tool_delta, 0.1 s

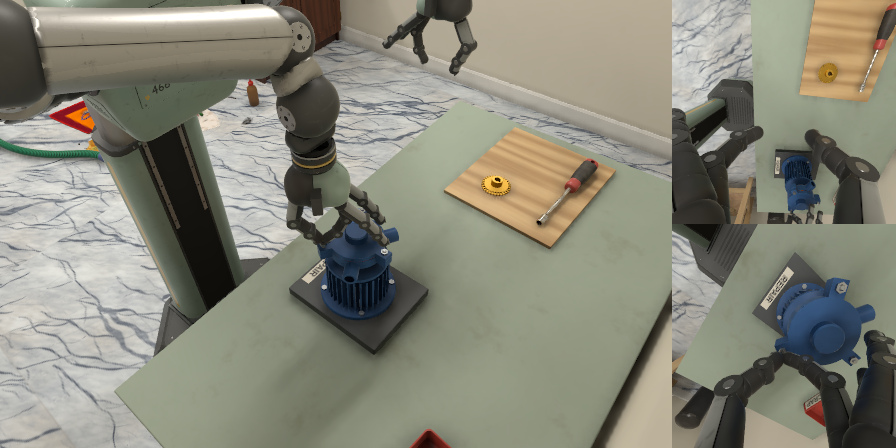R -48 572 516, 1 100 -1, 100 -1 4, 0, tips 0 -9 144, 23 91 138, 0 6 146, -23 91 138. L 167 470 846, 0 100 -1, 75 0 -66, 47, tips 0 33 145, 23 -103 129, 0 -32 146, -23 -103 129. Base. Camera 761, -4 73 68, 100 5 0

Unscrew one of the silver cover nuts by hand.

R500500502500500552501t500503499i500501500m500497499r500500500 L500500500500500500501t500500500i500501500m500500500r500501500 B500500500
